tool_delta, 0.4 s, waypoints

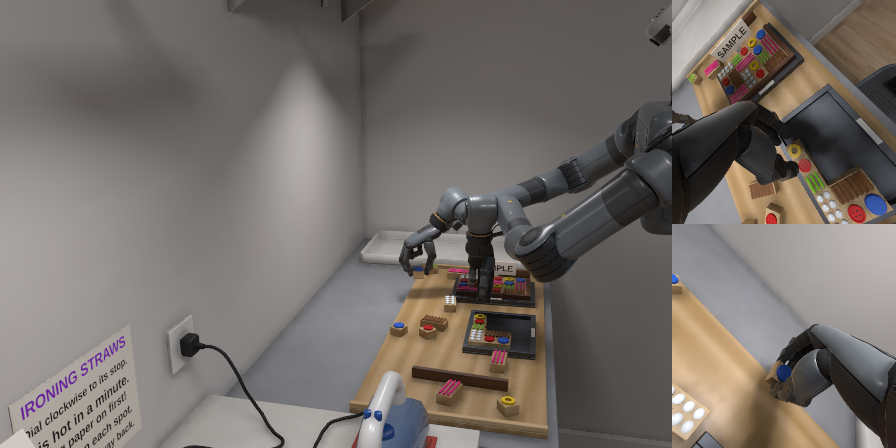R 217 616 1759, 0 100 0, -100 0 6, 27, tips 17 25 124, 25 68 125, 6 68 125, -14 43 57. L 355 609 1541, -15 88 -46, -25 -48 -84, 36, tips 17 -21 124, 26 -73 125, 6 -73 124, -13 -40 66. Base. Camera 709, -1 26 97, 100 3 0

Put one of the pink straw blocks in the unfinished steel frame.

R564440492491500508485t501511498i500494499m500494498r500499500 L513549520514519460506t500503500i500497500m500497500r500500500 B500500500
